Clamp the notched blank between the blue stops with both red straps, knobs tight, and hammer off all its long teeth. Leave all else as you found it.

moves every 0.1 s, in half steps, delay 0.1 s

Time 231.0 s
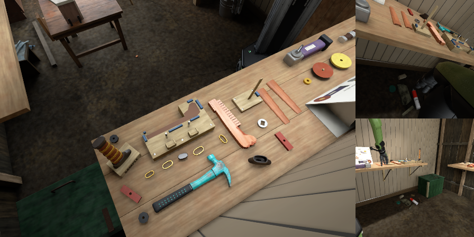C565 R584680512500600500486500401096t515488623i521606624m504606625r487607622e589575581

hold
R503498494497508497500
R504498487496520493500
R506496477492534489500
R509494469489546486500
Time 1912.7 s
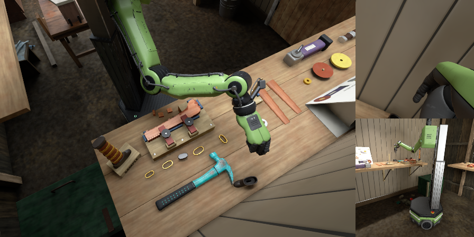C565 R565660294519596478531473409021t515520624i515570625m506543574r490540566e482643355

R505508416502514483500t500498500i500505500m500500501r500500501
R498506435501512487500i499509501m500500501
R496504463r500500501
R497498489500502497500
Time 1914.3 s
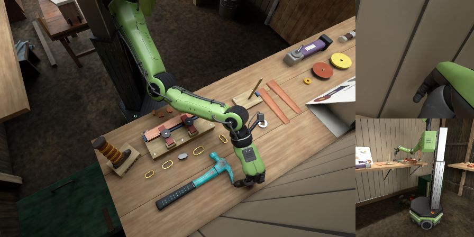C565 R566678281526594478521473406026t515519624i515575625m506543574r490540566e486652353

R500542500e500542500
R500536500e501540499
R501522501e501532499
R500506500
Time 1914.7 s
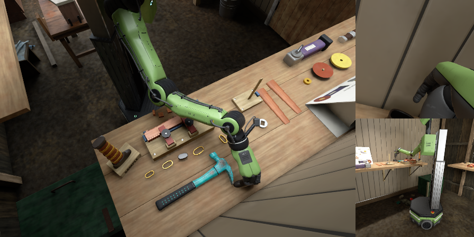C565 R565686281526594478521473406026t515519624i515575625m506543574r490540566e486661353

hold
hold
hold
hold
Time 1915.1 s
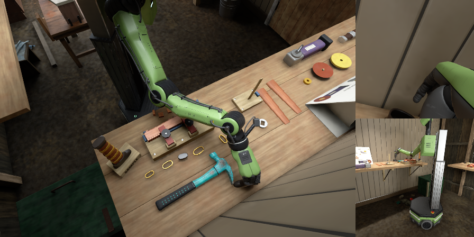C565 R565686281526594478521472406026t515519624i515575625m506543574r490540566e486663353

R501510496500502492500t500502500i500498500
R503520489497502483500t501506499i501494499m500500498r500500498
R501526484495502479500t500502500i500498500m499500500r500500499
R502526483497500477500t500505500i500495500m500500498r500500498
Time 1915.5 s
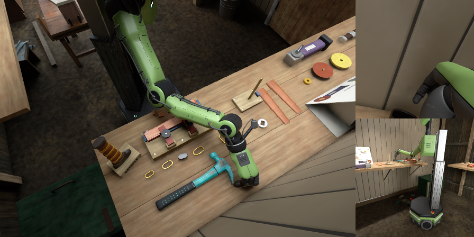C565 R566689279535591476517469406020t516522624i515572625m506543573r490540565e483664353

R502528483498500479500t500498501i500502501m500500501r500500501
R501526487498500482500
R500526492498498484500
R498524496500498489500
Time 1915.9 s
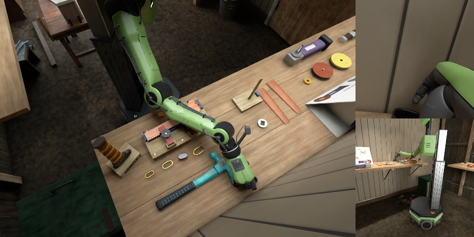C565 R567694276546586475513466407022t515521625i515573626m506543574r490540566e481666353

R497526497501500490500
R499522499501500490500
R500514500
R500504500
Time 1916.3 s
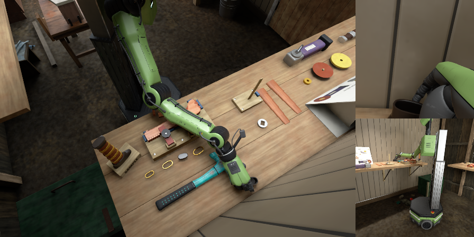C565 R567699275552582477512466407023t516521625i515573626m506543574r490540566e479668354

R500500500500500500500
R500500500t500505500i500494500
Rt500506500
Rt500506500i500493500
Rt500501499i500498499
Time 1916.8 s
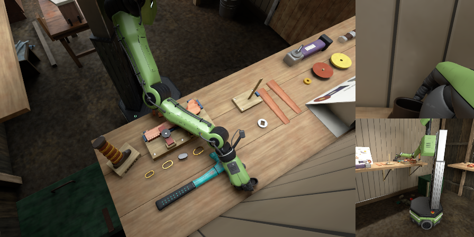C565 R567699275552582477512466407017t516524625i515569626m506543574r490540566e479668354

Rt500505498i501493498m500500499r500500499
Rt500506498i501493498m500500497r500500497
Rt500507499i500494499
Rm500500497r500500497
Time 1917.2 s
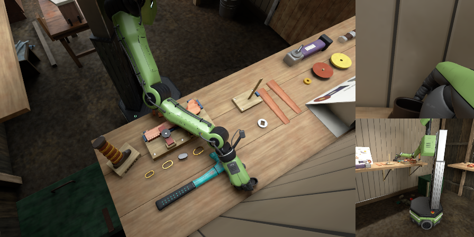C565 R567699275552582477512466407016t515524624i516568625m506543573r490540565e479668354

Rm500500497r500500497
Rm500500497
hold
R501498501m500501498r500501498
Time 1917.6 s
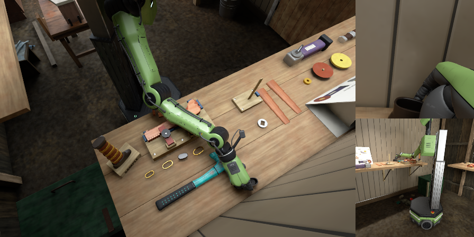C565 R567699275552582477512466407016t515525624i515568625m506543568r490540561e479668354

R510498510499496504500
R519496521496492510500
R520496522496492516500
R516496521495490520500
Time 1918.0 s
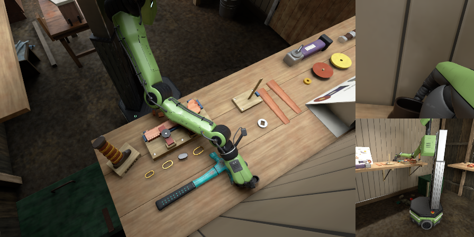C565 R570699278547585477518465408016t515525624i515568625m506544567r490541559e482668355

R515496519495490523500
R513496521495488523500
R512496519493488521500
R512500519492486520500
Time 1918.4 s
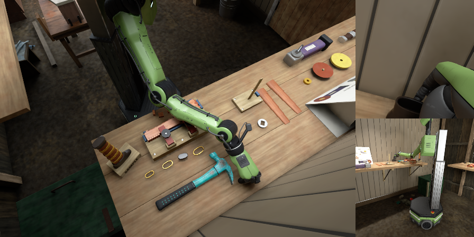C565 R572698282535591477531465411016t515525624i515568625m506544567r490541559e485667356

R510500518492486517500
R509500520491484516500
R509500520489484517500
R510500521489484517500
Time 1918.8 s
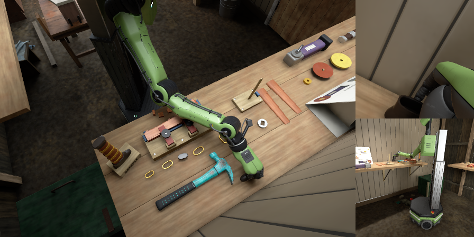C565 R573699286526593474545464418016t515525624i515568625m506544567r490541559e487668358

R512498519491484516500
R509500520491484516500
R508498518489484517500
R508498518489484517500
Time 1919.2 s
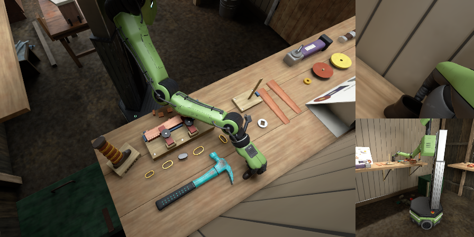C565 R575698290518593469558465427016t515525624i515568625m506544567r490541559e488669359

R509498517489484514500
R508500518488484513500
R506502517486482512500
R505502518486482512500
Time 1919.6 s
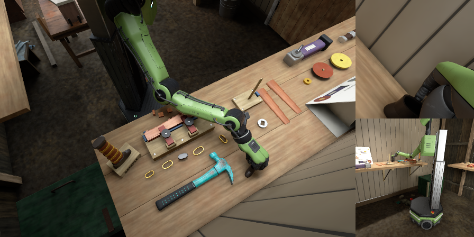C565 R576698293513592463570465438016t515525624i515568625m506544567r490541559e488670360

R505502518485482510500
R506500517485482510500
R505500515485484510500
R505500518485484510500
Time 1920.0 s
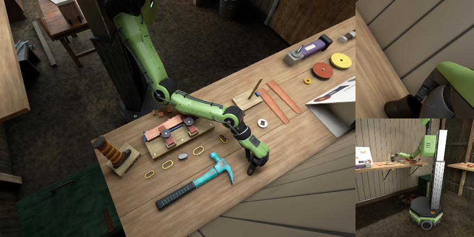C565 R577698296511589455579465449016t515525624i515568625m506544567r490541559e487672361

R505502518485484510500
R505500518483482509500
R503500514483484506500
R500502511483484506500
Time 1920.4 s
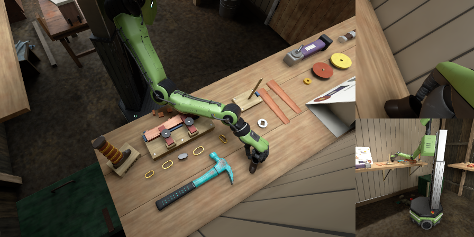C565 R578698299512583446587465465016t515525624i515567625m506544567r490541559e485675363

R500504508483484506500
R502502510482484505500
R500502511482484505500
R499502510483486503500
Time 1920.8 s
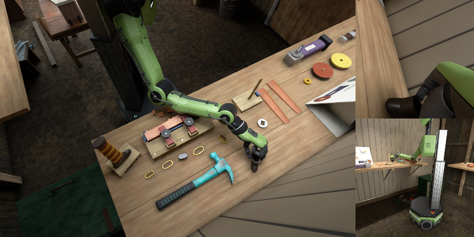C565 R578698301515576437592465480016t515525624i515567625m506544567r490541559e481677363

R500502506490492502500
hold
hold
hold
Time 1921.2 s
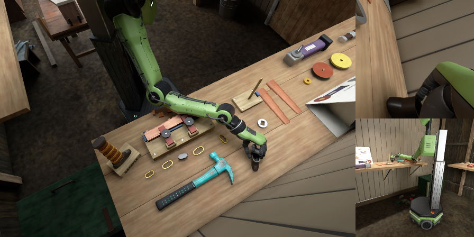C565 R578699301517573434593465485016t515525624i515567625m506544567r490541559e480678363

hold
R499502501t500504499i500496499
Rt500501500i500499500
R500502500499500501500t500499500i500501500
Rt500497500i500502500
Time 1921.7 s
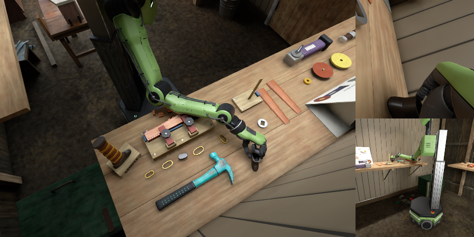C565 R578699301517574434593465485016t515525624i515568626m506544567r490541559e480678363

hold
hold
Rt500497500i500503500
Rt500494500i500507500m500499503r500499503
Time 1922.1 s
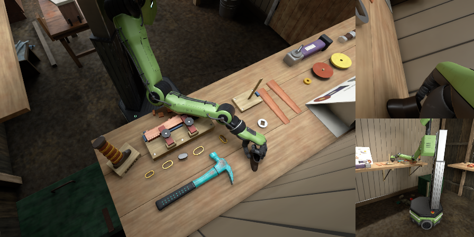C565 R578699301517574434593466486020t515523624i515570626m506544567r490541559e480678363

Rm500499505r500499505
Rm500500506r500499505
Rr500500504
hold
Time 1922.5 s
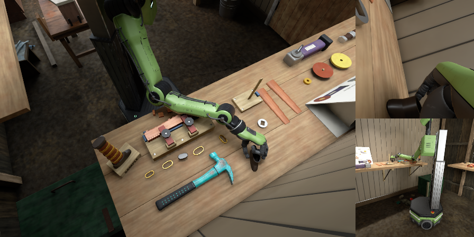C565 R578699301517573434593466486028t515517624i515577626m506543572r490540563e480678363

Rm500500501
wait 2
R503478500501504501500
R504458498504508504500t500496500i500504500
R506450497509514505500t500488500i500512500
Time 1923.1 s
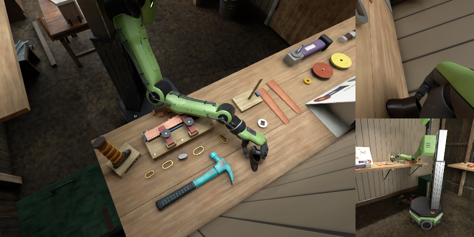C565 R578698301516574434593466485029t515517624i515577626m506544574r490540566e481677363

R506456497516518504500t500483500i500516500
R504468496525524499500
R501480496534530496500
R501486496535534495500
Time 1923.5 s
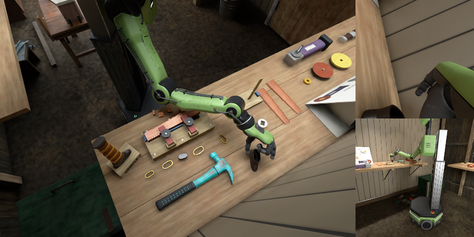C565 R579689301505583444590472466053t514500624i515593626m506544574r490540566e490671363

R501486496537534493500
R498488496537536493500
R498488496535536492500
R498492496532536489500
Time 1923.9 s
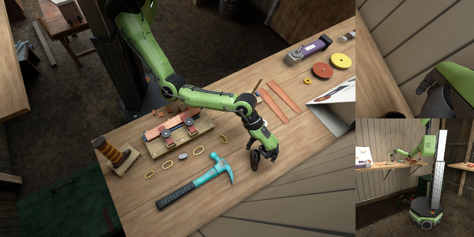C565 R579687301498595468576481438055t514499624i515594626m506544574r490540566e498663362

R499496499528536485500
R496500502525538480500
R493502502523540478500
R493504502522540477500
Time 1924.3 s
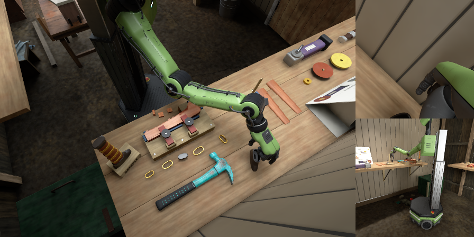C565 R579686301505599488554487417055t514499624i515594626m506544574r490540566e500660362

R496506502519540477500
R494506503519540477500
R494504503519540477500
R494504503518536481500
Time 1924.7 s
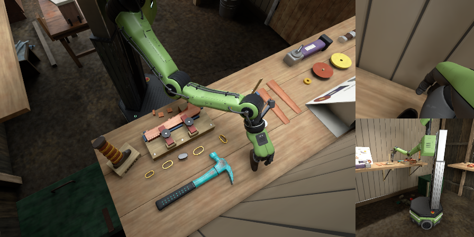C565 R578687302518598498530493405055t514499624i515594626m506544574r490540566e499661361

R496502502514528485500
R499500501507516493500
R499500501
hold
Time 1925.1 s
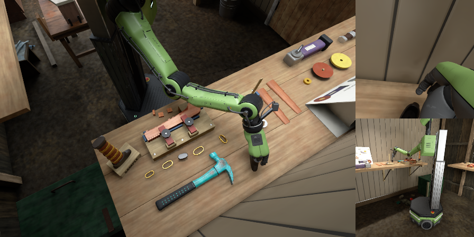C565 R578688303528596503509500400055t514499624i515594626m506544574r490540566e499661361

hold
R500510494501506496500t500504500i500497500
R500522489504514490500
R498528484505518489500t501505501i501496501m500500498r500500498
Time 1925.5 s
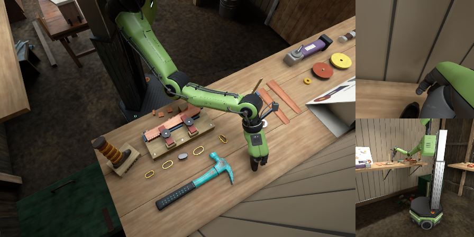C565 R578689302530595503506501400052t515501624i515592626m506544574r490540566e499662361

R497528486505516489500t500502500i501500500m500500501r500500501
R497534492503510491500t500504500i500497500m500500499r500500499
R497538497t500500499i500500499m500500501r500500501
R500524500t501503500i500498500
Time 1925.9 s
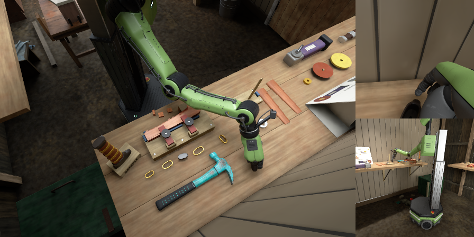C565 R578696299537593502497504400046t515505624i515589626m506544573r490540565e497663362

R500508500t500498500i500501500
hold
Rt500504500i500497500
Rt500505500
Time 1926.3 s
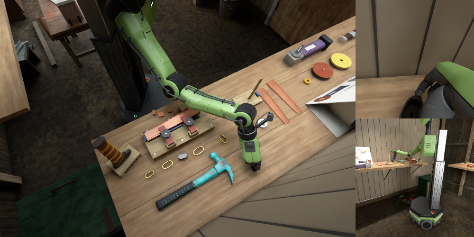C565 R578698299537593502497504400047t515504624i515590626m506544574r490540566e497664362

Ri500496500
Rt500504500i500496500
Rt500504500i500496500
Rt500501500i499500500
Rt500503500i500497500m500500499r500500499
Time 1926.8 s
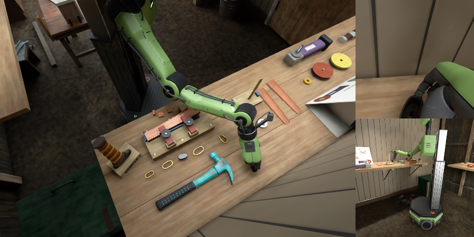C565 R578698299537593502497504400040t515509624i515585626m506544574r490540566e497664362

Rm500500497r500500497
Rt500504500i501496500
Ri500496500m500500497r500500497
Rm500500497r500501498
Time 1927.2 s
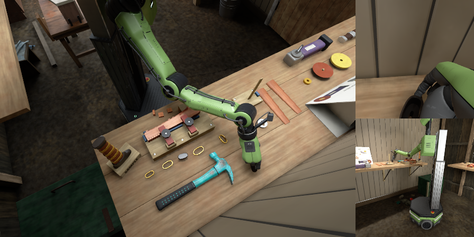C565 R578698299537593502497504400040t515510624i515585626m506544571r490540563e497664362

Ri500496500r500501498
hold
hold
R501500501499494504500
R503498500499488510500
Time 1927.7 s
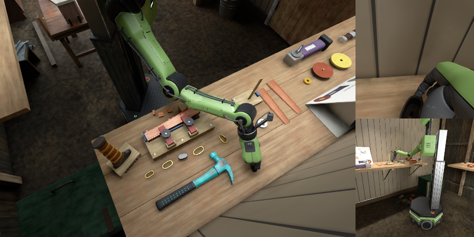C565 R578698299536593502498503400040t515510624i515585626m507544569r490541561e497663362

R503498500499486516500
R503498500499484516500
R501498501499484516500
R501498501500484514500
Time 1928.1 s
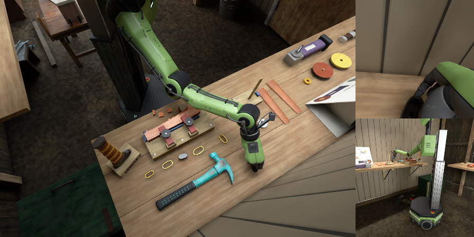C565 R578698299527596505508503400039t515510624i515584626m507544569r490541561e500661362

R501498501499484513500
R501498501496482513500
R499498501496482513500
R501498501497482511500
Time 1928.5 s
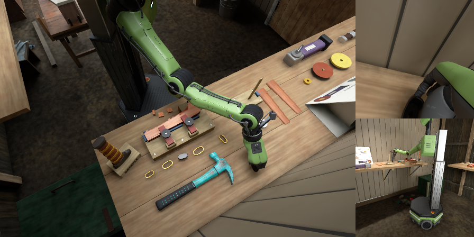C565 R577698300516599506521503402039t515510624i515584626m507544569r490541561e503657362

R501498501497482511500
R501498501497482511500
R499498501497482511500
R499498501495482511500
